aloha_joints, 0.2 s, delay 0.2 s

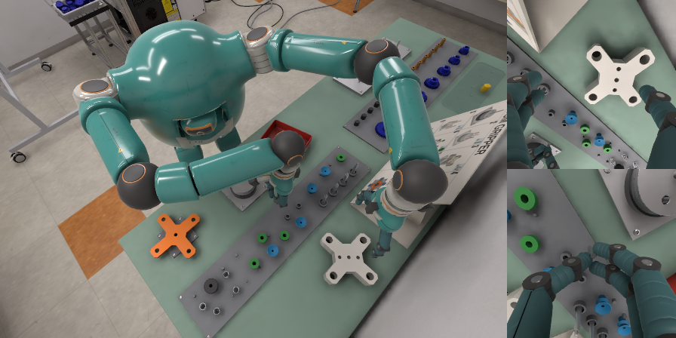R joints 125 21 -77 82 -83 93 96, 446 109 79, 0 -8 -100, -99 15 -1, 0, tips 0 -7 145, 12 9 147, -12 4 145. L joints 127 62 -92 66 -72 90 6, 631 262 142, 0 0 -100, 91 -41 0, 110, tips 0 64 146, 12 -63 147, -12 -63 146. Torso joints 373. Base. Camera 703 -40 756, -47 16 -87, 40 91 -5
[2.218, 1.085, -1.613, 1.156, -1.255, 1.575, 0.103, 0.88, 0.000, 0.064, 0.146, 0.012, -0.063, 0.147, -0.012, -0.063, 0.146, 2.176, 0.361, -1.348, 1.423, -1.451, 1.630, 1.682, 0.00, 0.000, -0.007, 0.145, 0.012, 0.009, 0.147, -0.012, 0.004, 0.145, 0.373, 0.000, 0.000, 0.000]

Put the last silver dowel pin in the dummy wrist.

[2.116, 0.908, -1.615, 0.989, -1.286, 1.479, 0.087, 0.88, 0.000, 0.064, 0.146, 0.012, -0.063, 0.147, -0.012, -0.063, 0.147, 2.158, 0.476, -1.282, 1.751, -1.340, 1.648, 1.859, 0.00, 0.000, -0.002, 0.143, 0.012, 0.002, 0.144, -0.012, 0.004, 0.144, 0.373, 0.000, 0.000, 0.000]
